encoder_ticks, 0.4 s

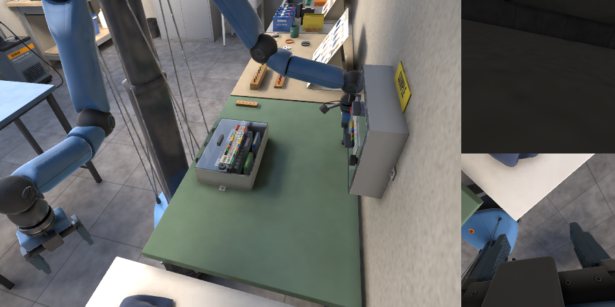R joints 48 11 96 0 -107 -48, 361 -528 132, 0 0 -100, 0 -100 0, 94. L joints 21 29 53 -1 -75 9, 583 415 42, 10 5 -99, 50 -87 0, 42. Torso joints 832. Base. Camera 925 -434 738, -58 47 -67, 68 73 -8
2594,2174,3141,2048,829,1502,94,2290,2377,2650,2040,1189,2146,42,832,0,0,2048

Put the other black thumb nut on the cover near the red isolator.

2595,2174,3142,2048,828,1501,94,2297,2479,2424,2050,1241,2138,13,832,0,0,2048
